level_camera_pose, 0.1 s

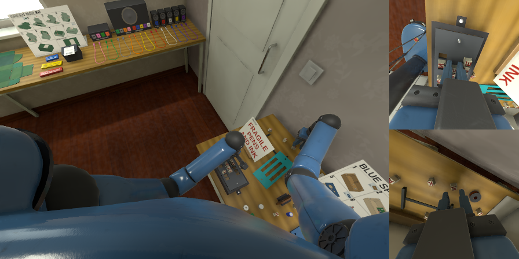R 567 767 355, 0 100 0, 87 0 -50, 26. L 156 757 266, 0 100 0, 91 0 40, 13. Base. Camera 1586, 0 86 51, 100 0 0
R642692339500600500587500450026 L539689317500600500591500540013 B500500500

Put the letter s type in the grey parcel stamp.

R642692339500600500587500451026 L539689317500600500591500540018
